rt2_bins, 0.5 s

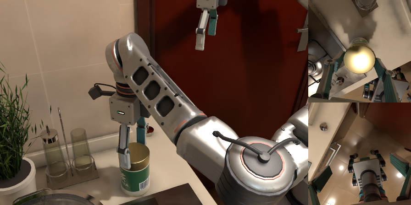R 495 8 294, 0 0 -100, 0 -100 0, 144. L 561 426 130, 0 0 -100, 0 -100 0, 80. Camera 288 930 629, 34 -78 -52, -92 -39 0

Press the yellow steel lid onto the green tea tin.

0 128 128 128 128 128 128 0 128 128 129 128 128 128 84
